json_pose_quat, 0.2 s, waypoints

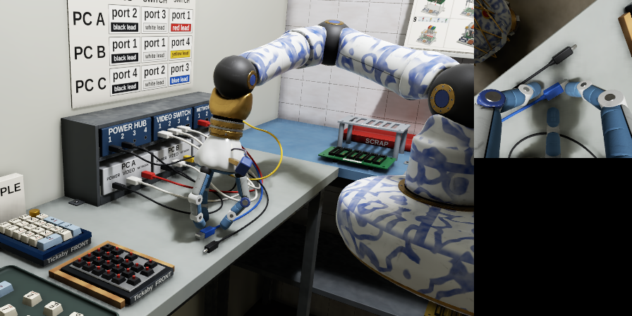R 403 223 32, 1 20 -98, 89 45 10, 36, tips 0 -26 146, 23 13 146, -22 13 147. Base. Camera -35 862 383, 50 -82 -29, -84 -54 6
{"arm": {"position": [0.403, 0.223, 0.032], "rotation": [0.047, -0.519, -0.849, -0.088], "gripper": 0.036, "thumb": [0.000, -0.026, 0.146], "index": [0.023, 0.013, 0.146], "middle": [-0.022, 0.013, 0.147]}, "base": [0.000, 0.000, 0.000]}

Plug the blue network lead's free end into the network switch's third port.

{"arm": {"position": [0.404, 0.225, 0.023], "rotation": [0.046, -0.532, -0.840, -0.089]}}
